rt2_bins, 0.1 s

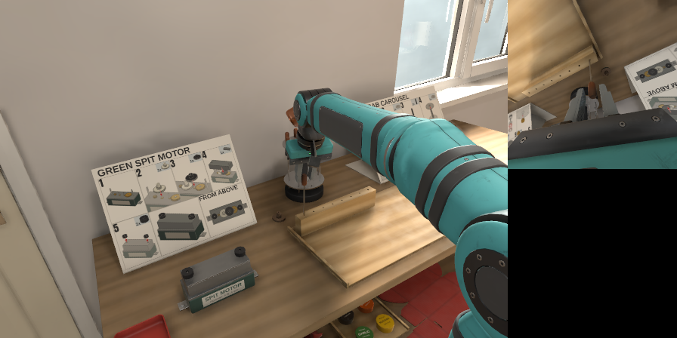R 604 -76 204, 31 -3 -95, 14 99 2, 27. Base. Camera -115 295 651, 85 -27 -46, -34 -94 -8

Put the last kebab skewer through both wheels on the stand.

0 128 128 128 128 128 128 193 128 128 128
